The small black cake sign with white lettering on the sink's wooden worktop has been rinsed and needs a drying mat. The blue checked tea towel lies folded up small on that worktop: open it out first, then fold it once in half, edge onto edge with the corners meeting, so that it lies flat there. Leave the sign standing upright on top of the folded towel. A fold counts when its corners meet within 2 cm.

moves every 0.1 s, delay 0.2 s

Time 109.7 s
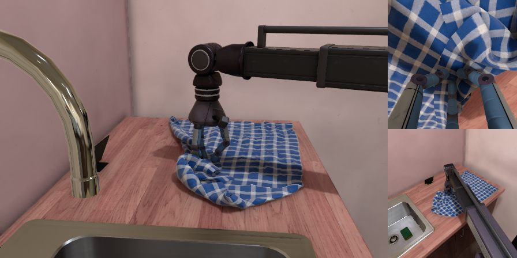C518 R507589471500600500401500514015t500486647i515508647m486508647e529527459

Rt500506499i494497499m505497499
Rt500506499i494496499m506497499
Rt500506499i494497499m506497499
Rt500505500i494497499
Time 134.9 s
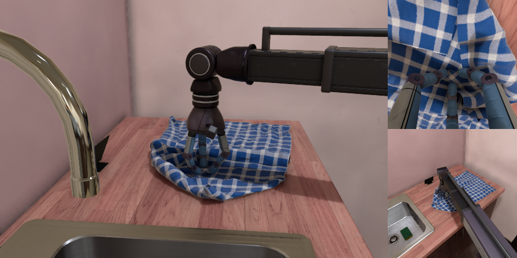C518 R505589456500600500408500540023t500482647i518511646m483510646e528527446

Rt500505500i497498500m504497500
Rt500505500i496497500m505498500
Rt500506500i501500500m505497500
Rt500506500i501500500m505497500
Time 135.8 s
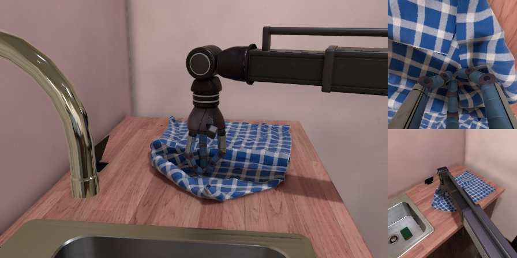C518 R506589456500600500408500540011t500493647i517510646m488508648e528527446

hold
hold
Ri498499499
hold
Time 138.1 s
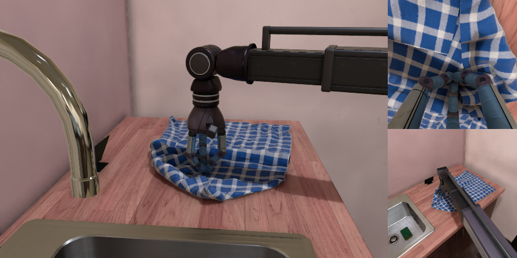C518 R505587456500600500408500540002t500494646i508505643m491508647e528526446

R500477499e500477500
R500485500e500486500
R500494500
hold
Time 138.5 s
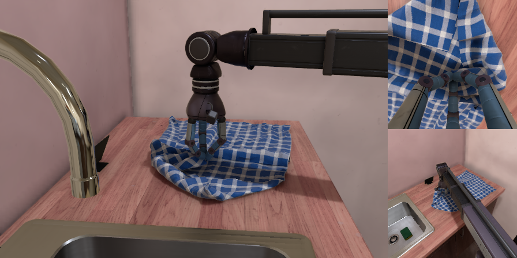C518 R505579456500600500408500540002t500494646i508505643m491508647e528518446

hold
R500500500
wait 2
R500499499503500498500
R500499499508500496500
R499497497513499493500
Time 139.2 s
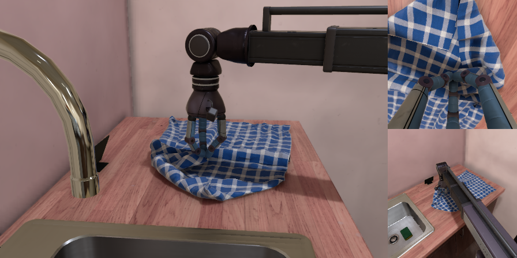C518 R505579456501600501408500540002t500494646i508505643m491508647e528518445

R498495496517499491500
R497492495519498490500
R495489493520498489500
R494486492520497489500
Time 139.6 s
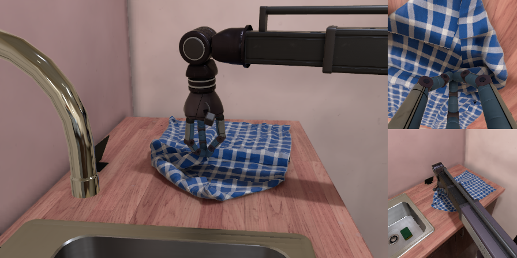C518 R505578456508598515408502540002t500494646i508505643m491508647e522518436

R493483492520496488500
R492480491520495487500
R491477489520495487500
R488474487519494486500
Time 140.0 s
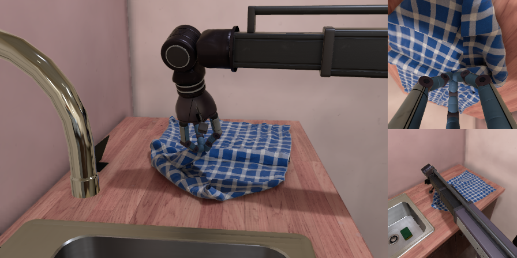C518 R503572454522589541407506536002t500494646i508505642m491508647e514518422

R486471485518493485500
R480469481517491483500
R474469476515490482500
R468473470510489481500
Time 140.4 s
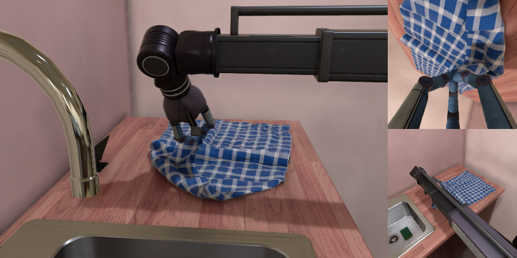C518 R500564450531575558406514532002t500494646i507505642m491508647e504518408

R464480467505489482500
R462492466498488485500
R461504466491488488500
R462514467485488492500
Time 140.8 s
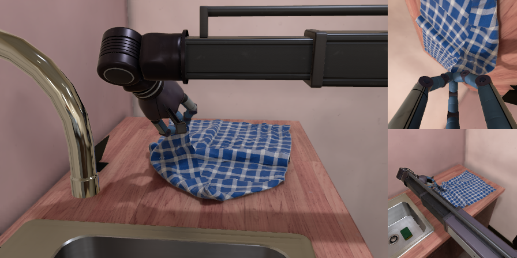C518 R489555441537561570408531522001t500494646i507505642m491508647e489518394

R462521469482489495500
R464526471479489498500
R466528473477490500500
R470528476476490503500
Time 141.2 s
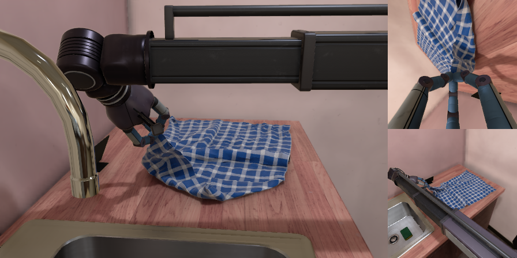C518 R476560430534569564409542503001t500494646i507505642m491508647e479518389

R474527479477491505500
R479525482477492506500
R482523485477493507500
R485520488478494508500
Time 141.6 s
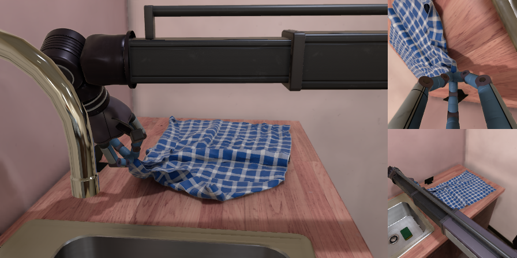C518 R464571420523587544409535479001t500494646i507505642m490508647e475518392

R488517492479496509500
R492512495482497508500
R495508497485498507500
R497504498491499505500
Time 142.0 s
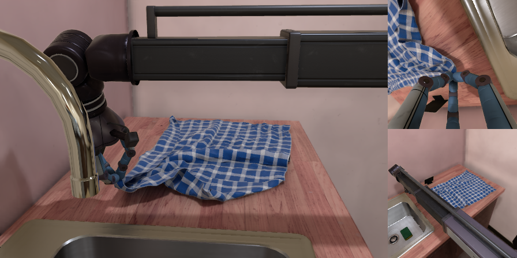C518 R459577416513597523408520467001t500494646i507505642m491508647e477518400

hold
hold
hold
hold
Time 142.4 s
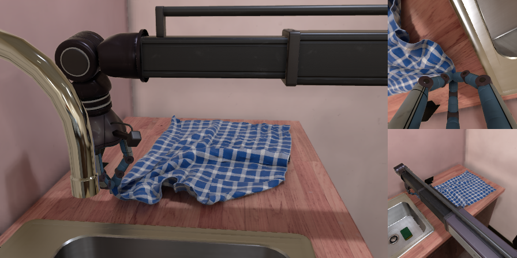C518 R458578416508599515407513465001t500494646i507505642m491508647e478518404

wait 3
R495500500500497499500
R489500500499495499500
R480500499499491499500
R476500499499489498500
R476500499499489498500
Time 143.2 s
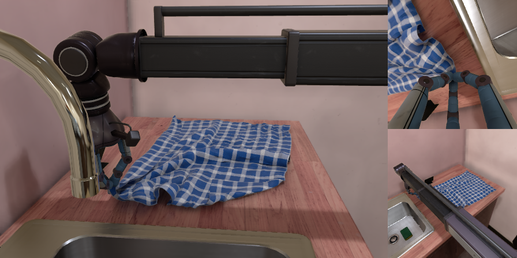C518 R456578416508599515409513462001t500494646i507505642m491508647e475518404

R480500499499491498500
R488500500500494499500
R494500500500497500500
hold
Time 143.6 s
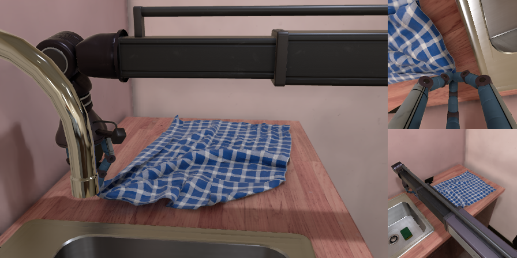C518 R448578416509599515414515450001t500494646i507505642m491508647e468518404

hold
R500500500
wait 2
R500502500
R500509500e500509500
R500517500e500517500
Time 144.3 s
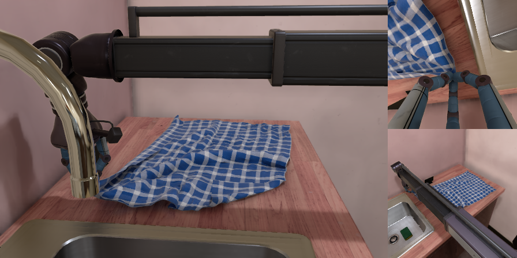C518 R448578416508599515415515450001t500494646i507505642m491508647e468518404

R500523500e500523500
R500523500e500523500
R500517500e500517500
hold
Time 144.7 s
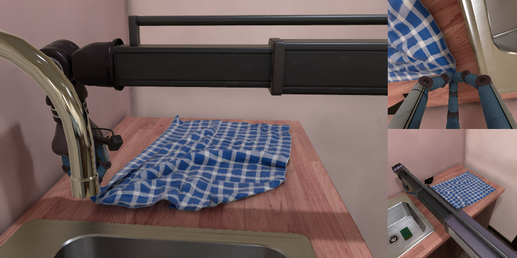C518 R448584416508599515415515450001t500494646i507505642m491508647e468524404

hold
hold
R500499499
hold
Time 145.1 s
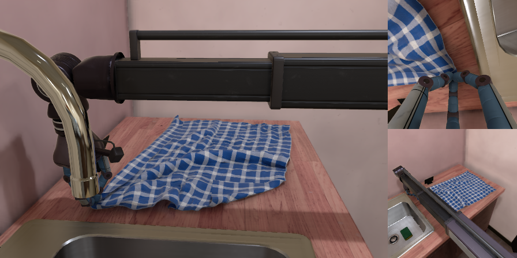C518 R448587416508599515415515450001t500494646i507505642m491508647e468527404

hold
R500500500t500503497i502500500m507494495
Rt500491500i509505503m496500498
Rt500478501i517509504m485506500
Rt500477501i518510504m482509501
Rt500483500
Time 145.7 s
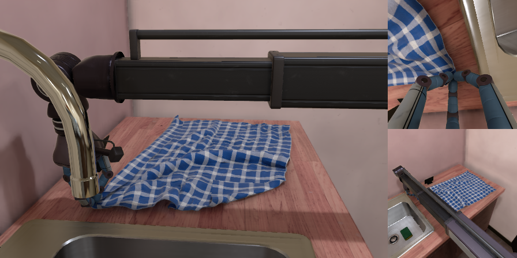C518 R448587416508599515415515450014t500486646i514509645m488507645e468526404

Rt500492500
hold
Rt500499500
hold
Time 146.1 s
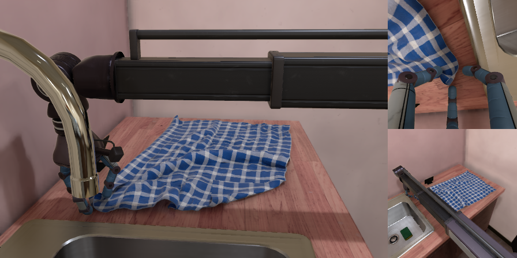C518 R448587416508599515415515450046t500469647i527516647m473516647e468526404

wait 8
R500499500
R500495500e500495500
R500487500e500487500
R500477500e500479499
R500469500e499474499
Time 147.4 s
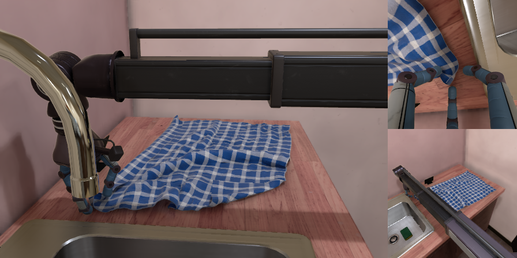C518 R448586416508599515415515450046t500469646i527516647m473516647e468525404

R500465500e499472498
R500465500e499472498
R500466500e500472499
R500467500e500472500
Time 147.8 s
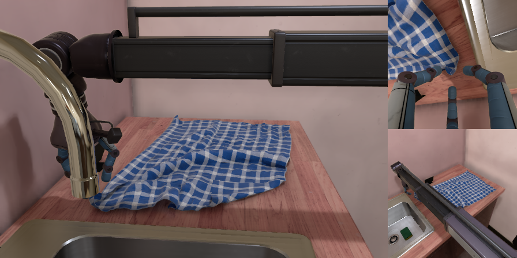C518 R448576416509598516415516450046t500469646i527516647m473516647e467515403

R500471500e501472501
R500479500e501478502
hold
hold
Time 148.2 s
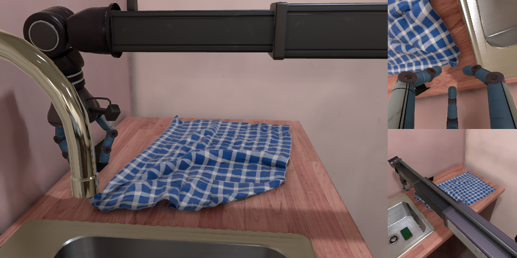C518 R448566416508598515415515450046t500469646i527516647m473516647e468506404

hold
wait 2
R514500504499502501500t500499500i501501500m499501500
R530500509498505502500
R551500516497509503500
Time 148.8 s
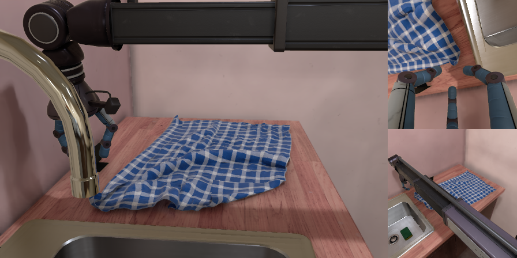C518 R448566416508599515415515450046t500469646i527516647m473516647e469505404

R566501520497511503500
R574501523496513504500
R577501523496514504500
R577501524496514504500
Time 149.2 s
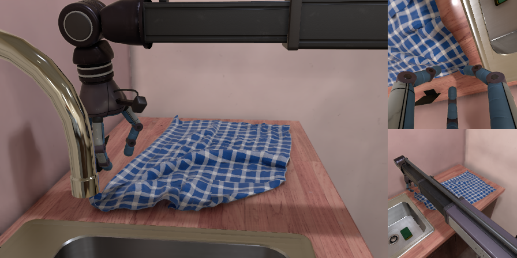C518 R465566421506599511410510458049t500468646i528516647m472517647e490505411

R577501523496514503500
R577501523495514503500
R575500523495513503500
R565500520496511502500
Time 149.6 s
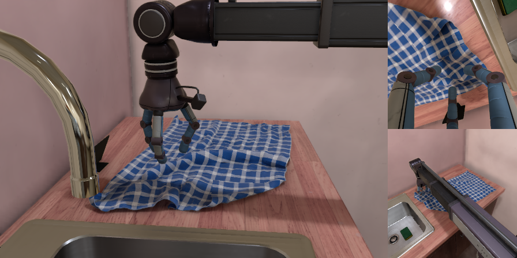C518 R491566428503600506404504473049t500468646i528516647m472517647e518505420

R552500516497509501500
R531500510
R515500505499503500500
hold
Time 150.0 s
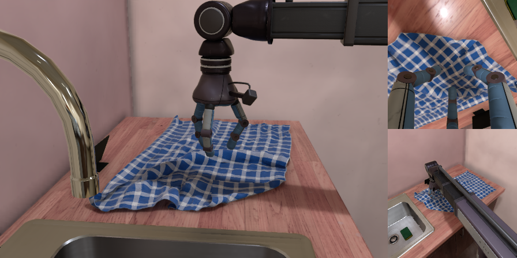C518 R513566434500600500401500486049t500468646i528516647m472517647e538505426

hold
hold
R500503500
R500509500e500509499
R500518500e500517499
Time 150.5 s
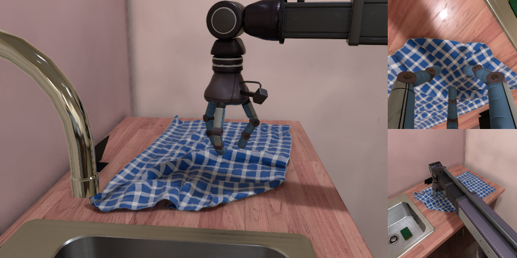C518 R515566435500600500401500488049t500468646i528516647m472517647e539505427

R500526500e500524499
R500529500e500528499
R500526500e500526499
R500518500e500518499
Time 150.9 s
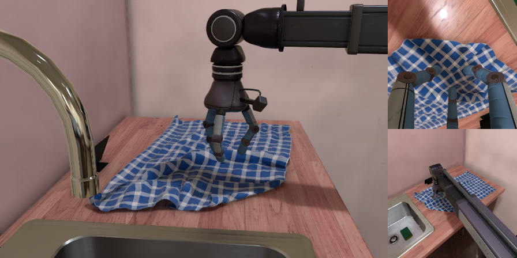C518 R515574435500600500401500488049t500468646i528516647m472517647e539512427

R500508500
hold
hold
R500500500
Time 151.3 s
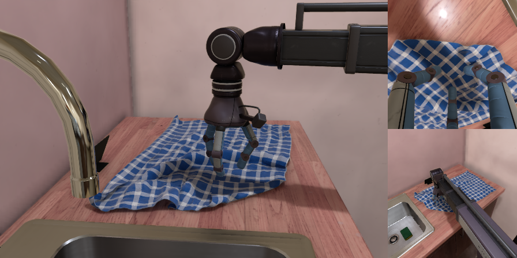C518 R515578435500600500401500488049t500468646i528516647m472517647e539517427

R500506500e500506499
R500515500e500515499
R500524500e500523499
R500527500e500527499
R500525500e500525499
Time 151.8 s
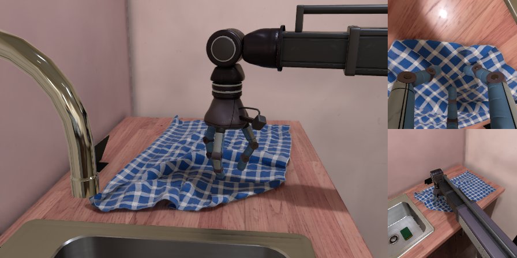C518 R515582435500600500401500488049t500468646i528516647m472517647e539521427

R500517500e500517499
hold
hold
hold
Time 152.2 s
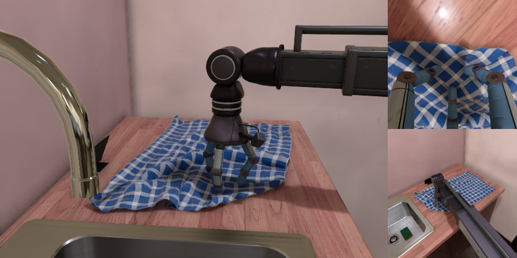C518 R515589435500600500401500488049t500468646i528516647m472517647e539527427

Ri499499500m501499500
Rt500505500i496497500m505497500
hold
Ri495497500m505497500
Rt500505500i495497500m505497500
Ri495497500m505497500
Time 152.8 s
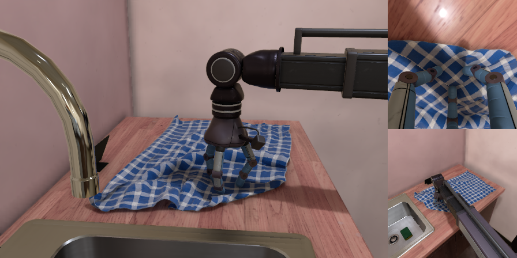C518 R515589435500600500401500488039t500472646i524514647m476514647e539527427

Rt500504500i495497499m505497499
Rt500505500i495497499m505497499
Ri495497500m505497500
Rt500505500m504497500
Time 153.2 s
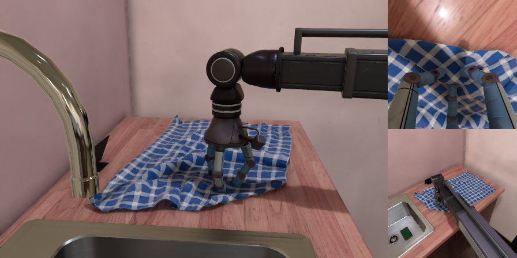C518 R515589435500600500401500488028t500477646i519511646m481511647e539527427

Rt500505500i496498500m504497500
Rt500505500i495498500m505497500
Rt500505500i495497500m505497500
Rt500505500m505497500
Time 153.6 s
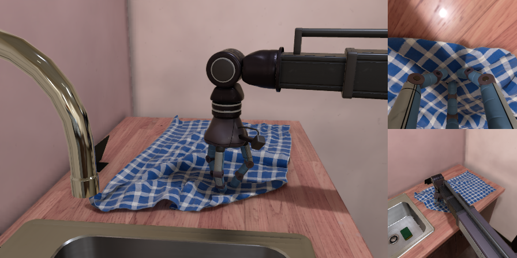C518 R515589435500600500401500488017t500484646i514508647m486508647e539527427

Rt500505500i495497499m506497499
Rt500505500i494497499m506497499
Rt500505500m507497499
Rt500506500i498499499m503500499
